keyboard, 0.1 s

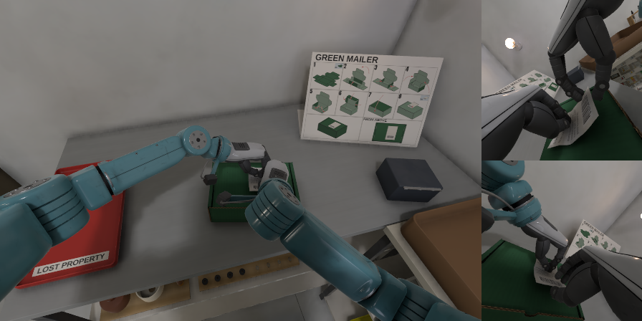R 65 467 333, -6 95 29, 38 -25 89, 16, tips 15 32 123, 21 62 124, 4 64 125. L 57 498 400, 37 93 0, -88 35 -34, 0, tips 15 -46 122, 21 -50 125, 7 -49 123. Base. Head 0 48. Camera 1411, 0 74 67, 100 0 0

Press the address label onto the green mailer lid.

R> r1 i1 z7 thumb 1 1 0
